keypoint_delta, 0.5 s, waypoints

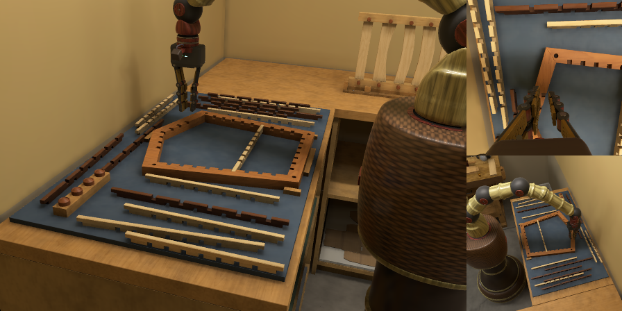R -117 446 1307, 0 100 0, 97 -1 -26, 17. Base. Camera 537, 2 42 91, 100 -4 0

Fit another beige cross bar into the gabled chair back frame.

R403505590499500501499501501 B500500500
